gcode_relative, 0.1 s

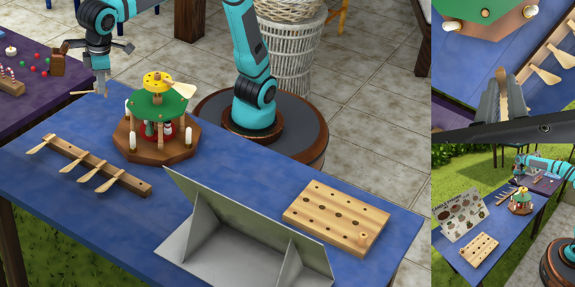R 821 -108 215, 2 -1 -100, 68 74 1, 11. Camera 1942 957 1230, -67 -40 -62, -54 84 5

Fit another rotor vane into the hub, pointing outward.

G91 G1 X-20.0 Y11.4 Z16.4 A-0.2 B0.1 C-7.6 S0.0
